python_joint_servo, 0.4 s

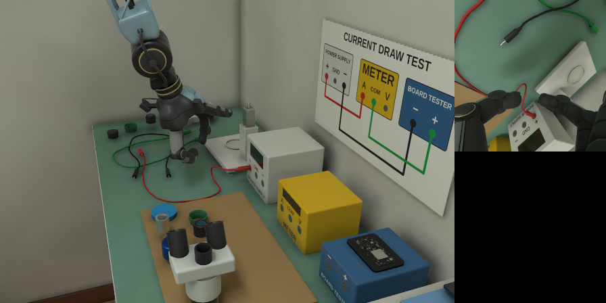R joints 9 44 3 116 29 -3 -53, 741 -77 849, 39 -4 -92, 88 30 36, 26, tips 0 -26 158, 30 125 156, 0 24 160, -30 122 159. Torso joints 548. Camera 102 -793 1321, 64 62 -45, 69 -72 -1
arm.servo_j([0.158, 0.760, 0.051, 2.025, 0.506, -0.051, -0.931])
arm.gripper.move(0.026)
arm.move_thumb(0.000, -0.026, 0.158)
arm.move_index(0.030, 0.125, 0.156)
arm.move_middle(0.000, 0.024, 0.160)
arm.move_ring(-0.030, 0.122, 0.159)
torso.move(0.548)

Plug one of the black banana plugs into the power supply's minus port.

arm.servo_j([0.231, 0.755, 0.184, 2.086, 0.684, -0.176, -0.703])
arm.gripper.move(0.027)
arm.move_thumb(0.000, -0.026, 0.157)
arm.move_index(0.030, 0.125, 0.157)
arm.move_ring(-0.030, 0.126, 0.155)
